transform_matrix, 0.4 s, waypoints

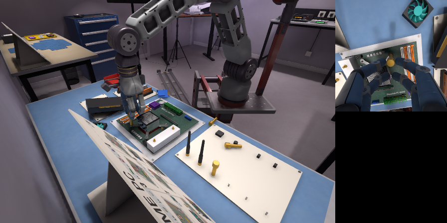R 661 -498 77, 1 0 -100, -84 -54 -1, 19, tips 18 -18 147, 18 17 147, -18 8 144, -18 -10 144. Base. Camera 1159 -365 439, -81 -1 -59, -1 100 -1
matrix: 0.542 -0.840 0.009 0.661 -0.840 -0.542 -0.003 -0.498 0.007 -0.006 -1.000 0.077; gripper: 0.019; thumb: 0.018 -0.018 0.147; index: 0.018 0.017 0.147; middle: -0.018 0.008 0.144; ring: -0.018 -0.010 0.144
base: 0.000 0.000 0.000

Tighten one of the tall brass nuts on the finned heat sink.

matrix: 0.996 -0.090 0.007 0.653 -0.090 -0.996 -0.006 -0.512 0.008 0.005 -1.000 0.078; thumb: 0.018 -0.017 0.147; middle: -0.018 0.017 0.146; ring: -0.018 -0.017 0.146
